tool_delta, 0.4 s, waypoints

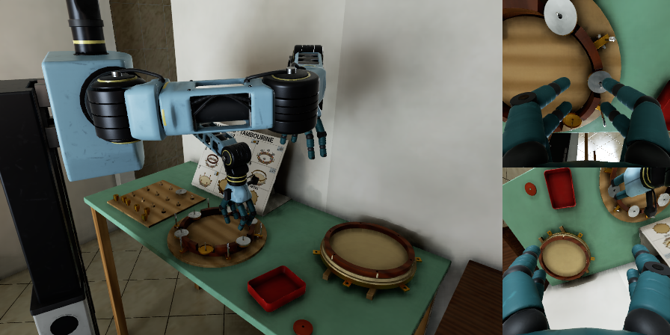R 136 288 848, 0 100 0, -46 0 89, 112, tips 19 -66 131, 19 66 131, -19 66 131, -19 -66 131. L -42 557 909, 1 100 0, 73 -1 -69, 39, tips 18 28 131, 19 -28 131, -19 -28 131, -19 28 131. Base. Camera 651, 0 38 92, 100 0 0

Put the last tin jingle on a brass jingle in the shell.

R500502500500500500500 L532335490501499521501t500501500i500500500m500501500r500500500 B500500500
